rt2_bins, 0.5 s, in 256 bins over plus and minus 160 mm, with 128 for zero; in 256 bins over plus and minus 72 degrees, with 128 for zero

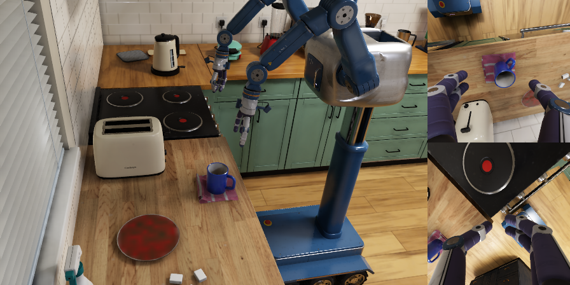R 558 -171 189, 13 13 -98, -63 -76 -18, 21, tips 0 -20 145, 12 18 147, -12 18 146. L 561 285 215, 18 12 -98, 16 98 15, 106, tips 0 62 146, 12 -61 147, -12 -61 147. Camera 908 1398 931, -18 -82 -54, -98 19 5

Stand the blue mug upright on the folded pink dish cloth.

0 128 128 128 128 128 128 212 128 128 128 128 128 128 128 128 128 128 128 128 128 128 128 40 128 128 128 128 128 128 128 128 128
